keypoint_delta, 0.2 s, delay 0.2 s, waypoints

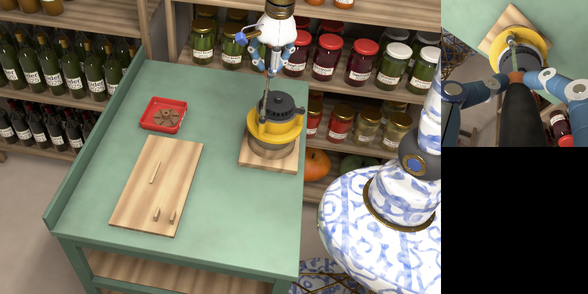R 133 553 762, 1 100 7, -1 -7 100, 18, tips 0 -14 146, 17 9 145, -16 9 146. Base. Camera 879, 2 73 68, 100 -3 0

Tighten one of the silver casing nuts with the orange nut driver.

R509499503505499520466501470t500506497i473495485m527494485 B500500500
